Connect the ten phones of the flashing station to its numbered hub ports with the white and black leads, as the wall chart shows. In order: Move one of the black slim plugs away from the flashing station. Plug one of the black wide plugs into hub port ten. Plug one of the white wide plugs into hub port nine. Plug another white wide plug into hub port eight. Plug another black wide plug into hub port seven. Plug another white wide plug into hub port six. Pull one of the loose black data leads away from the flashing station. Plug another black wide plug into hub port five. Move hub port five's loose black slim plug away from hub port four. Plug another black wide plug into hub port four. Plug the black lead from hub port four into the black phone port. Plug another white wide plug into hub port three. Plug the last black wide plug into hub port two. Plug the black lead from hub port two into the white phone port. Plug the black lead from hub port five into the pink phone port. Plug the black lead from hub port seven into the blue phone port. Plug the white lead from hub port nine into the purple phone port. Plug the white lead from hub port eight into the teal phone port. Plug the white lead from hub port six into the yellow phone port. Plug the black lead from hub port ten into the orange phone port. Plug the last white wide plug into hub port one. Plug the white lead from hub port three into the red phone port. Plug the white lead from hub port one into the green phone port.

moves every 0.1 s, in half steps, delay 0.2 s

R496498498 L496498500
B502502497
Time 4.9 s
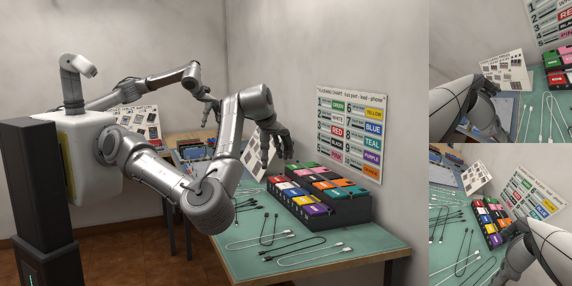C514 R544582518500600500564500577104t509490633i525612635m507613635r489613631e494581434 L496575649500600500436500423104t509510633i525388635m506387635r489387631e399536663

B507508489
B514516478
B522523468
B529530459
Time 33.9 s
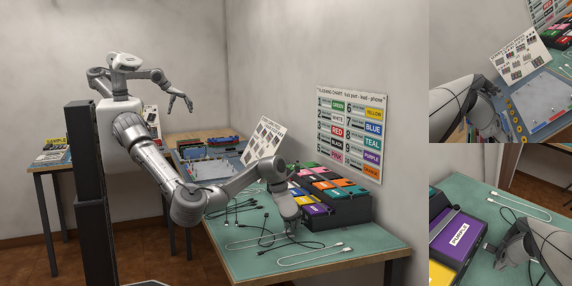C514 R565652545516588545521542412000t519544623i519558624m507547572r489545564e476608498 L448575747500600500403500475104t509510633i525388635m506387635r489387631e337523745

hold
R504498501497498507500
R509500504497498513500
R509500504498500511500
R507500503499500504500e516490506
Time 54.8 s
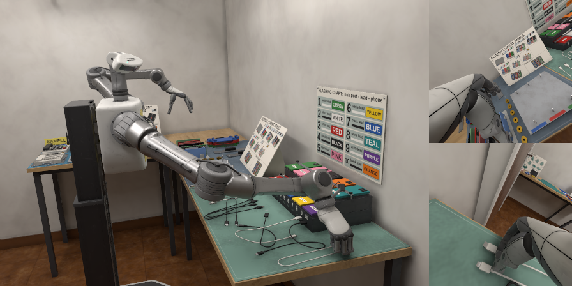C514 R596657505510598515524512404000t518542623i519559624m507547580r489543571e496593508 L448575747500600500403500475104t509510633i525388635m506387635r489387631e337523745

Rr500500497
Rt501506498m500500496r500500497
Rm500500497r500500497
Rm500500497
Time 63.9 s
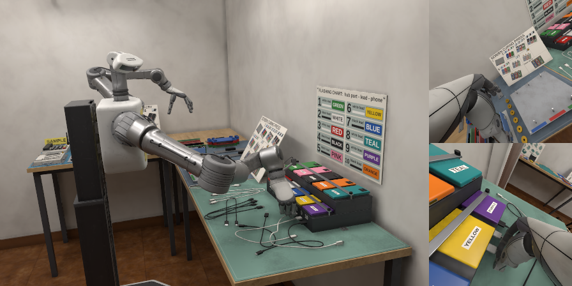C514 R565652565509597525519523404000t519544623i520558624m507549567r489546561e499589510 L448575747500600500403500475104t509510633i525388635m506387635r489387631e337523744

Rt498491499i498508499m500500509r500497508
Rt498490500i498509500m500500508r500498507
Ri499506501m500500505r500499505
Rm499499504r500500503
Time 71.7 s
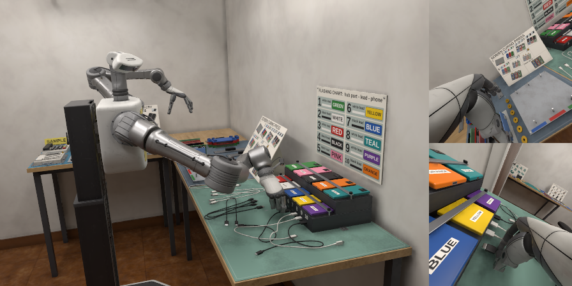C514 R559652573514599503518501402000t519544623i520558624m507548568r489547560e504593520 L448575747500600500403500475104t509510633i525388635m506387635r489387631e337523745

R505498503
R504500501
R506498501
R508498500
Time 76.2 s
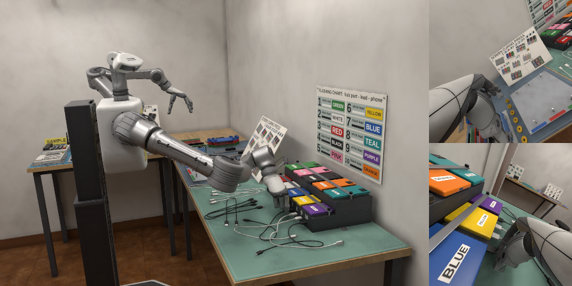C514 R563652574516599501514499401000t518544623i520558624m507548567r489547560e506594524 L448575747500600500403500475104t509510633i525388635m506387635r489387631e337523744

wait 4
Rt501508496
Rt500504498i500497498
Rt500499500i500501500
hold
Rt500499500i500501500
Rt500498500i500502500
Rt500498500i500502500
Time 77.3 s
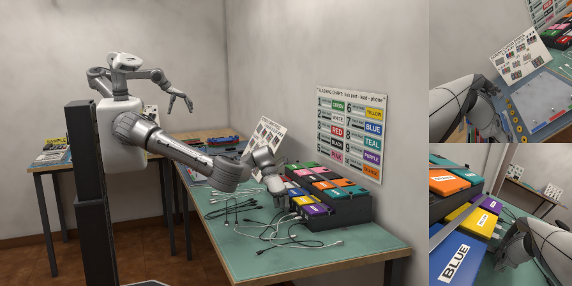C514 R563652574516599501514499401000t518543623i519558624m507548567r489547560e506594524 L448575747500600500403500475104t509510633i525388635m506387635r489387631e337523745

Rt499494500i499505500m500499505r500498504
Rt499492500i499508500m500498508r500499505
R500498498i499506500m500499509r500499506
Rr500499506
Rm500501504r500499505
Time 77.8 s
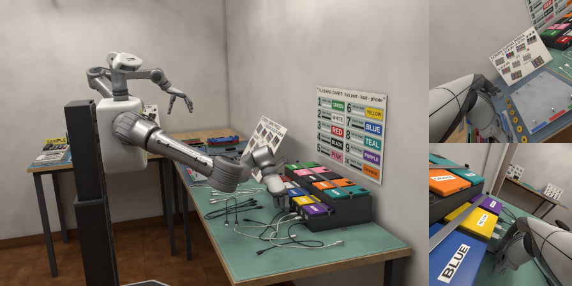C514 R563652574516599501514499401002t517538623i519564624m507547572r489545563e506594524 L448575747500600500403500475104t509510633i525388635m506387635r489387631e337523745

Rr500498504
Rm500500502
Rm500500502
R496492499r500500501
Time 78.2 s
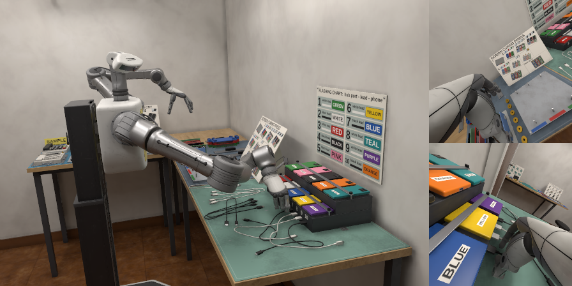C514 R563652574516599501514499401007t517534623i518567624m507547578r489544570e506594524 L448575747500600500403500475104t509510633i525388635m506387635r489387631e337523745

R493484497
R483466498500492500500
R469446501500480500500e499460469
R460452512502454500500e491452455
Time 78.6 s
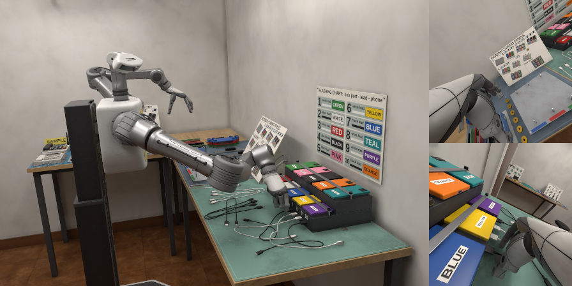C514 R562650574516599501514499401007t517534623i518567624m507547580r489543571e506594524 L448575747500600500403500475104t509510633i525388635m506387635r489387631e337523745

R453476526500424502500e481458445
R450494532500408502500e472464441
R449500537500402502500e467464438
R449500537501402504500
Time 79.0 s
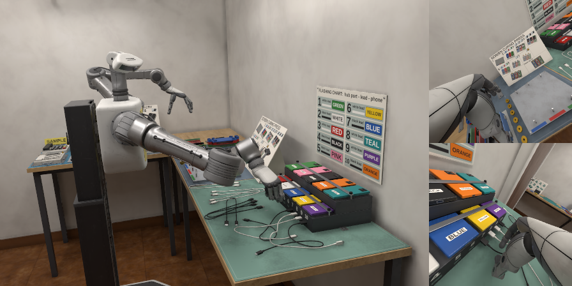C514 R553642578514599508554499416007t517534623i518568624m507547580r489543571e503585515 L448575747500600500403500475104t509510633i525388635m506387635r489387631e337523745

R450500539503402503500
R450498539502400501500
R450498539502400501500e461460450
R450498539502400501500e471456464
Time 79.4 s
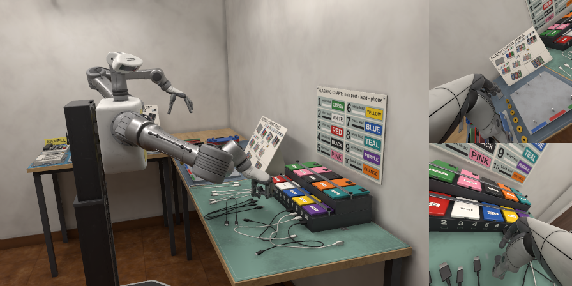C514 R542643587504599514596500473007t517534623i518568624m507547580r489543571e496578503 L448575747500600500403500475104t509510633i525388635m506387635r489387631e337523745

R450498541502402501500e482454476
R450498541503402503500
R450496541503402503500
R452496540502402501500
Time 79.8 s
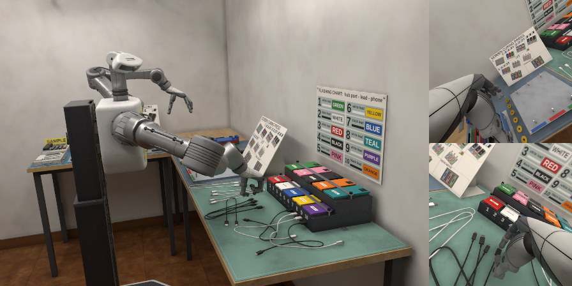C514 R532643595494599512593501537007t517534623i518568624m507547580r489543571e490570495 L448575747500600500403500475104t509510633i525388635m506387635r489387631e337523745

R452496542500402502500
R454496542500408502500e560408572
R459496536500418500500e562402590
R459498534500424500500e557426593
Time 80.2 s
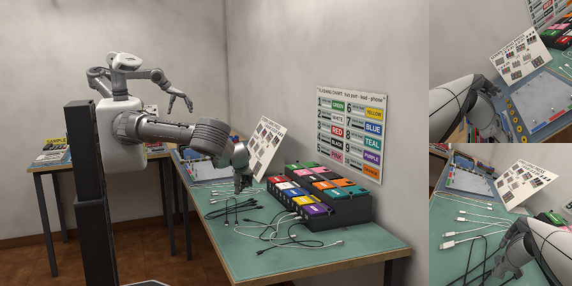C514 R521643603486599504544502590007t517534623i518568624m507547580r489543571e496558500 L448575747500600500403500475104t509510633i525388635m506387635r489387631e337522745

R448504539500426500500
R438510543498432500500
R449514535499456502500
R464514523
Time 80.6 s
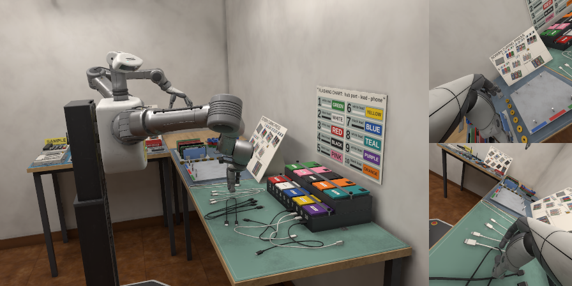C514 R510644612488599495481502598007t517534623i518568624m507547580r489543571e507544517 L448575747500600500403500475104t509510633i525388635m506387635r489387631e337522745

R482508510500496502500
R492502502
hold
hold
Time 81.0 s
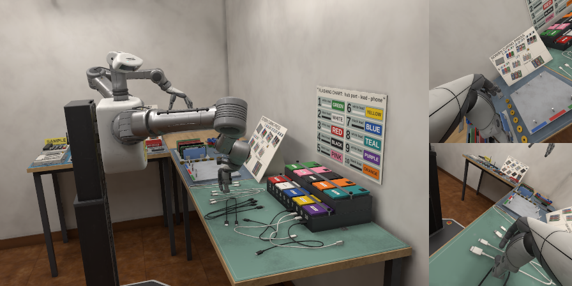C514 R503646617487599493468502595007t517534623i518568624m507547580r489543571e512547525 L448575747500600500403500475104t509510633i525388635m506387635r489387631e337522745

R500498498
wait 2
R486512495500496498500e504500507
R475528490500494498500e504510509
R469542489500494500500e506524507
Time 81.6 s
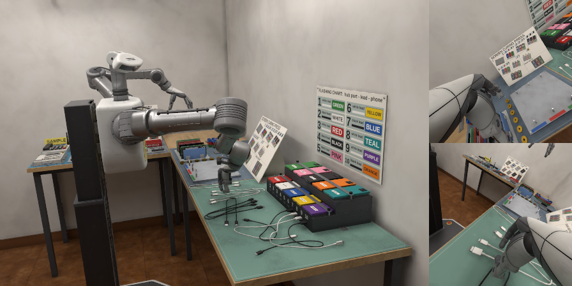C514 R503646617487599493468502595007t517534623i518568624m507547580r489543571e512547525 L448575747500600500403500475104t509510633i525388635m506387635r489387631e337522745

R471548489500494500500e506534507
R482538492e506526507 Le503494503
R491524496500498500500
R498510499
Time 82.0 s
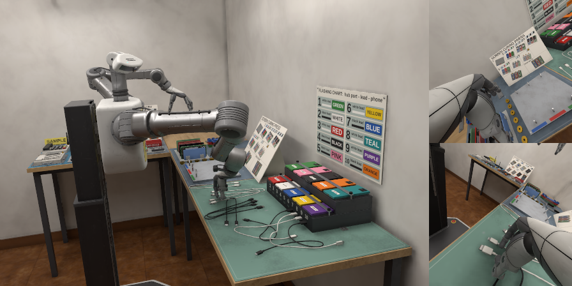C514 R498654615488599492463503593007t517534623i518568624m507547580r489543571e513551526 L448575747500600500403500475104t509510633i525388635m506387635r489387631e337523745

hold
Rt500501499
hold
Rt501503500i500499501
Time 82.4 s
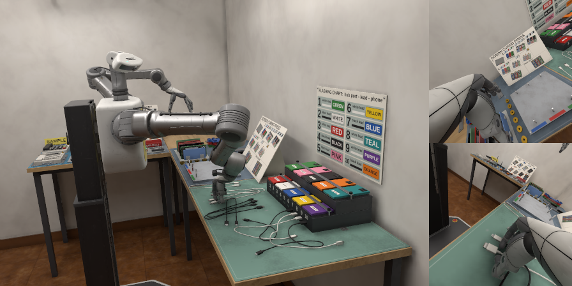C514 R497657615488599492462503593007t517534623i519567623m507547580r489543571e513554527 L448575747500600500403500475104t509510633i525388635m506387635r489387631e337522745

Rt501504500i500496500
Rt501504500
Rt501505500i500496500
Rt501505500i501496501
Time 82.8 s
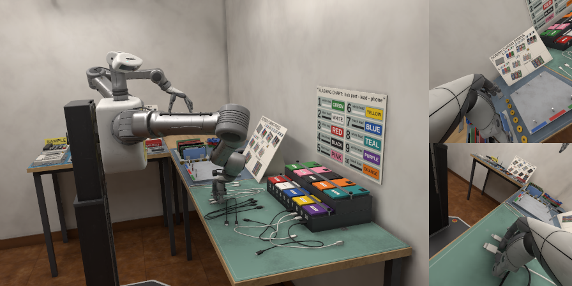C514 R497657615488599492462503593004t517536622i519566623m507547580r489543571e513554527 L448575747500600500403500475104t509510633i525388635m506387635r489387631e337522745

Ri500497501
Rt501505500i500496501
Rt500501500i499500500
Rt500504499i500497499m500500499r500500499
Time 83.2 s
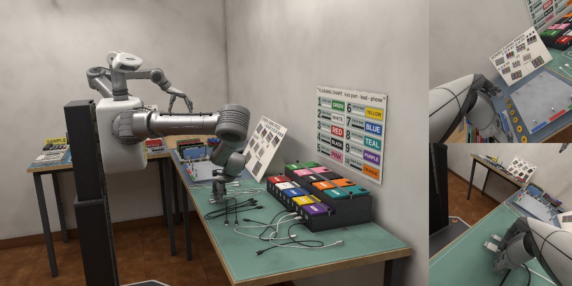C514 R497658615488599492462503593000t518542622i519561623m507547580r489543571e513554527 L448575747500600500403500475104t509510633i525388635m506387635r489387631e337522745

Rt501507497i501493497m500500497r500500497
Rt501509497i502492497m500500496
Rt501508497r500500497
Rt501508497i501493497m500500497r500500497
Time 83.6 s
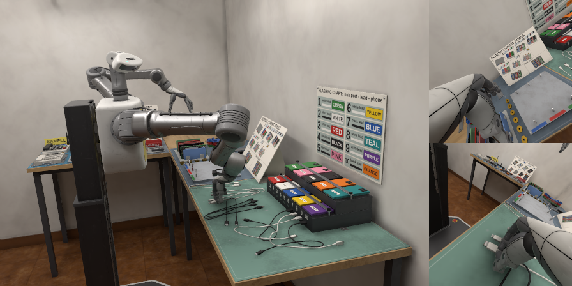C514 R497658615488599492462503593000t518543622i519561623m507547579r489543571e513554527 L448575747500600500403500475104t509510633i525388635m506387635r489387631e337522745

Rt501508497m500500497r500500497
R500498498t501508497m500500497r500500497
R500490498t501508497m500500497r500501497
R500478498
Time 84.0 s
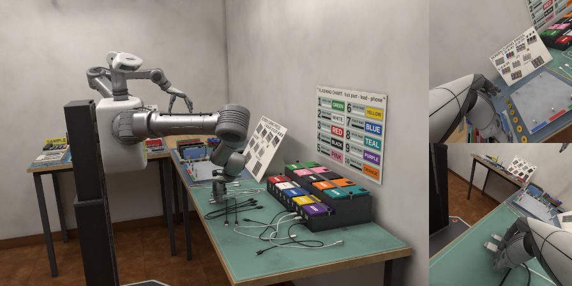C514 R497658615488599492462503593000t519544622i519560623m507547574r489543566e513554527 L448575747500600500403500475104t509510633i525388635m506387635r489387631e337522745

R498462499502502500500t500508497m500500497r500501497
R501452496500508500500
R517454484500534500500t500508497m500501497r500501498
R529464475500562500500
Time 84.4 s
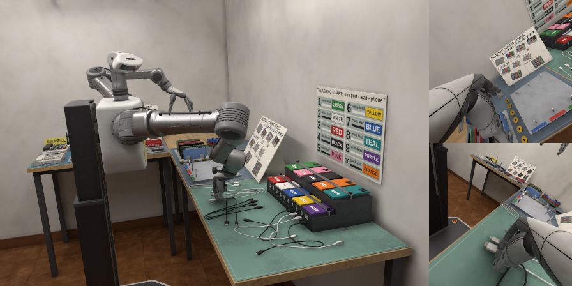C514 R497655615488599492463503593000t519544622i519560623m507547572r489544564e512551525 L448575747500600500403500475104t509510633i525388635m506387635r489387631e337522745

R535480467502576501500
R539494464502584500500t501508497m500501499r500501499
R542500461502588500500
R543500463501588498500
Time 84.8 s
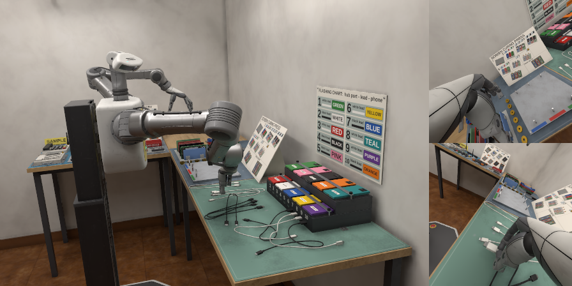C514 R503645611486599497501503600000t519544622i519560623m507548568r489545561e504551511 L448575747500600500403500475104t509510633i525388635m506387635r489387631e337522745

R541502466501588498500
R541502466501588498500
R541500466501588498500
R541500466501588498500e495546503
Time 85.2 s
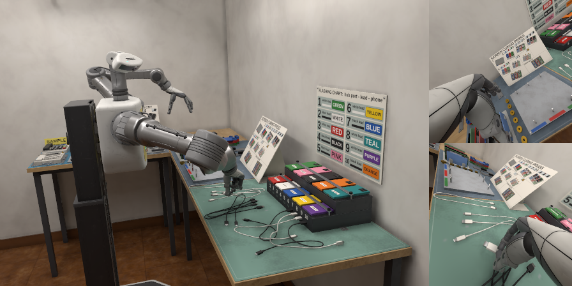C514 R511645604486599505555503584000t519544622i519560623m507549568r489546560e492568496 L448575747500600500403500475104t509510633i525388635m506387635r489387631e337522745

R541502466499588496500
R540502468499586496500
R540500468498586499500
R540500468498588499500e532544548
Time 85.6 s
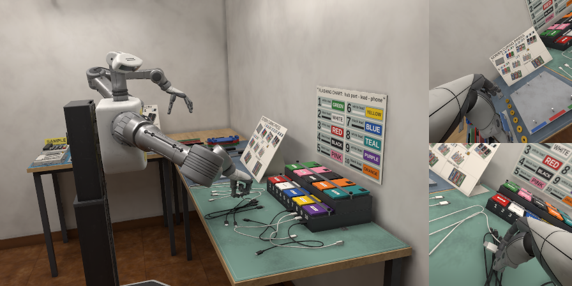C514 R521645597493599513594502533000t519544622i519560623m507549568r489546560e489579496 L448575747500600500403500475104t509510633i525388635m506387635r489387631e337523745

R540500468498588499500e536538555
R540500468498588499500e534538558
R538500468496588501500e533540560
R538500470496588501500e531538562
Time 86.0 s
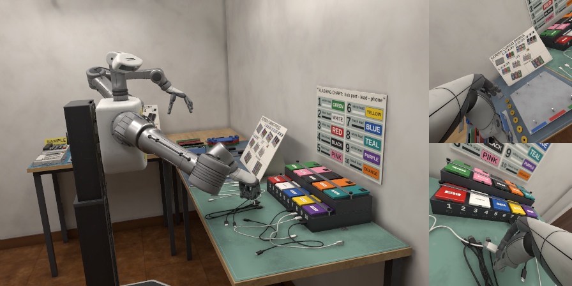C514 R531645590504599515592502462000t519544622i519560623m507549568r489546560e494587504 L448575747500600500403500475104t509510633i525388635m506387635r489387631e337523745

R541502472496586501500e545490559
R545504473496582499500e554448555
R560514484496566499500e546462555
R569526496498544500500e531496554
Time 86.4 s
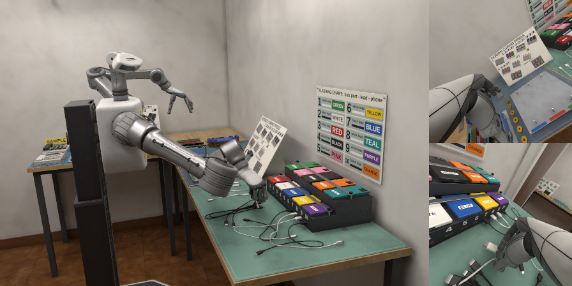C514 R540646583512599510550503414000t519544622i519560623m507549568r489546560e501591515 L448575747500600500403500475104t509510633i525388635m506387635r489387631e337523745

R558528503498522500500
R538520505500506500500
R517510504
R504502499
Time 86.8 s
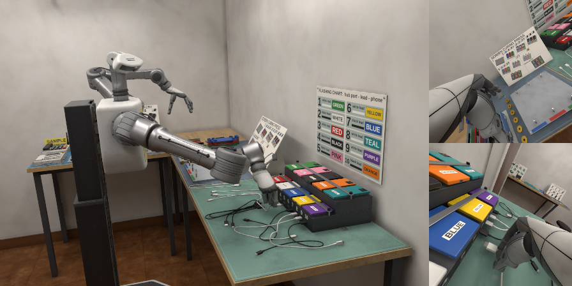C514 R554651581514599503517501401000t519544622i519560623m507549568r489546560e509588526 L448575747500600500403500475104t509510633i525388635m506387635r489387631e337523745

hold
hold
hold
hold
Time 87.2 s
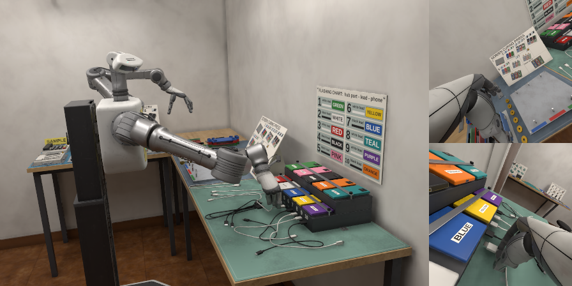C514 R556652582514599504517501401000t519544622i519560623m507549568r489546560e509588527 L448575747500600500403500475104t509510633i525388635m506387635r489387631e337523745

R498500499498500499500
R501502504490496492500
R506506507485492489500
R506506507490494492500
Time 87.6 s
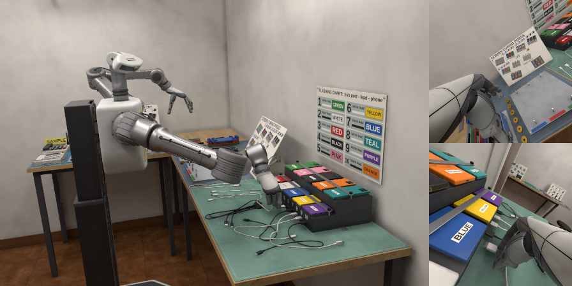C514 R556652582514599503517500401000t519544622i519560623m507549568r489546560e509589527 L448575747500600500403500475104t509510633i525388635m506387635r489387631e337523745

R505502503
R506498499500500498500
R508498498
R508498500
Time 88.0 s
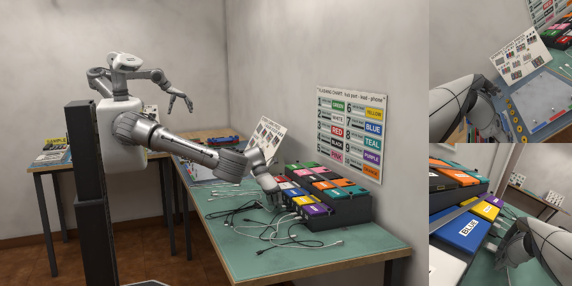C514 R558653583519598496521492402000t519544622i519560623m507549568r489546560e510590531 L448575747500600500403500475104t509510633i525388635m506387635r489387631e337523745

R506498501
R506498501
hold
hold
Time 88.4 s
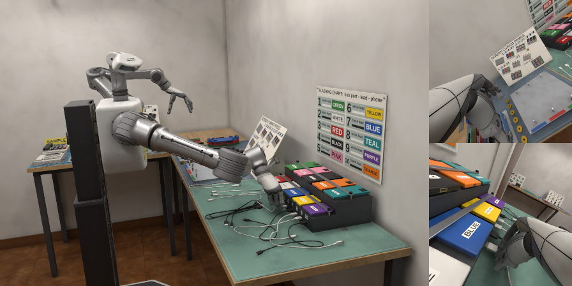C514 R559653583520598496521492402000t519544622i519560623m507549568r489546560e510590531 L448575747500600500403500475104t509510633i525388635m506387635r489387631e337523745

hold
hold
R508498500
R513498501
R515498503
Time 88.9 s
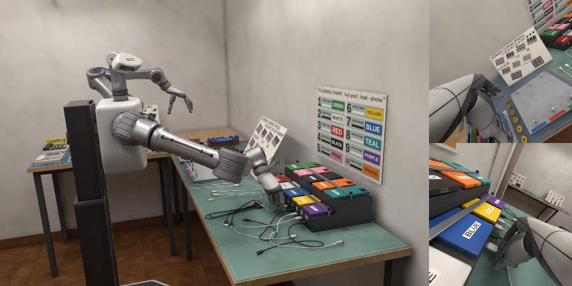C514 R559653583520598496521492402000t519544622i519560623m507549568r489546560e510590532 L448575747500600500403500475104t509510633i525388635m506387635r489387631e337523745

R517498502
R513500501
hold
R504498499
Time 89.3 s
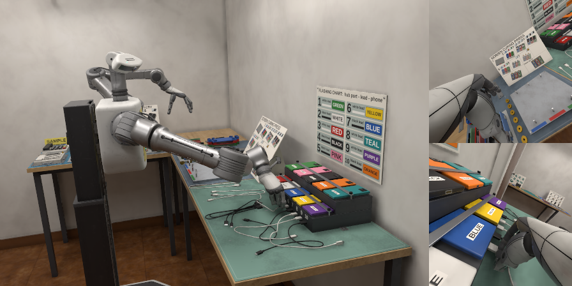C514 R561653584520598496521492402000t519544622i519560623m507549568r489546560e511590533 L448575747500600500403500475104t509510633i525388635m506387635r489387631e337523745

R500498498
R498498499
R493498497
hold
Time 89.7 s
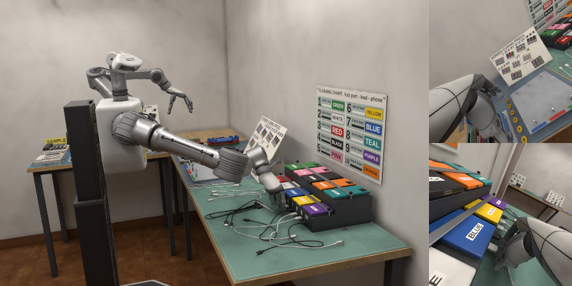C514 R561653584520598496521492402000t519544622i519560623m507549568r489546560e511590532 L448575747500600500403500475104t509510633i525388635m506387635r489387631e337523745

Rt500506498i501493497
Rt500507497
Rt501507497i502492496
Rt501507497
Rt501507497
Rt501507497i501492496
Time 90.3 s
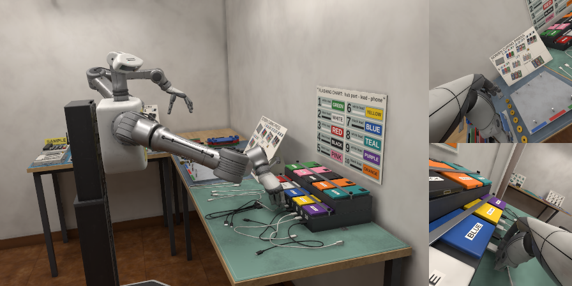C514 R560653584520598496521492402000t519545622i519560624m507549568r489546560e511590532 L448575747500600500403500475104t509510633i525388635m506387635r489387631e337523745

Rt500503498i500495497m500499503r500499502
Rt499495499i499502499m500498508r500498506
Rt499490500i499506500m500500508r500497508
Rt498490501i499507501m500499509r500498507
Ri499505501r500499506
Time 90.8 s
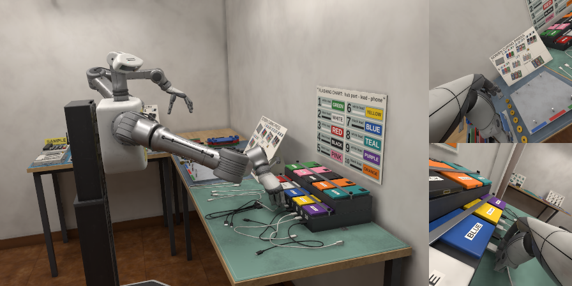C514 R560653584520598496521492402000t518542621i519561623m507547573r489544564e511590532 L448575747500600500403500475104t509510633i525388635m506387635r489387631e337523745

Rt500498500r500500503
hold
hold
hold
hold
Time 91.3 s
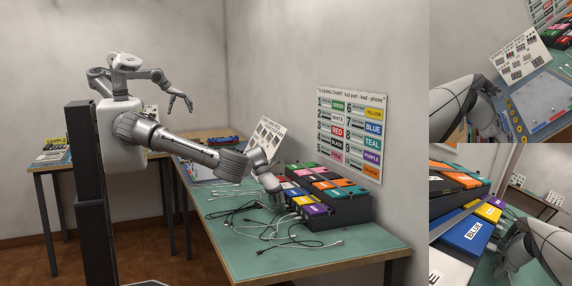C514 R560653584520598496521492402006t517535622i518568624m507547580r489543571e510590532 L448575747500600500403500475104t509510633i525388635m506387635r489387631e337523745

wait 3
R498496499e503490503 L498494499
R498484499e503478503 L498482499e505482503
R500468498e500468502 L497468497e505468503
R499456496e500460502 L497456497e505458503
R497446497e502454500 L497446497e505456503
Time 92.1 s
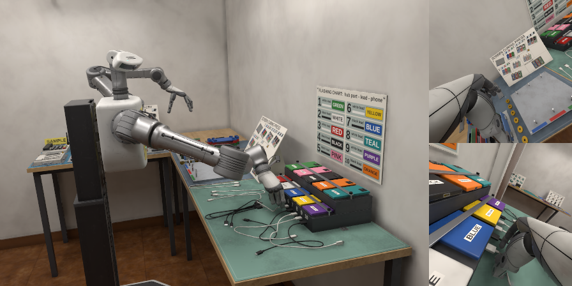C514 R560651584520598496521492402006t517535622i518568624m507547580r489543571e511587532 L448573748500600500403500475104t509510633i525388635m506387635r489387631e337521745

R498448499e502456501 L500446498e505458503
R498458499e501462504 L500458498e505462505
R500462498e501462504 L500460498e505460505
R500460498e501460504 L497458497e503458503
